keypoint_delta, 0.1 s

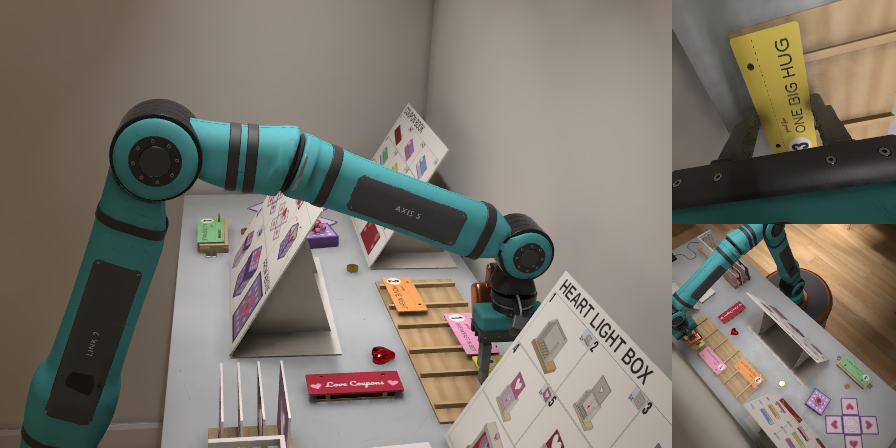R 292 698 1165, 0 100 0, -99 0 -15, 57. Base. Camera 727, 1 36 93, 100 -3 0

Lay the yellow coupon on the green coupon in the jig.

R494456508488499497512499501
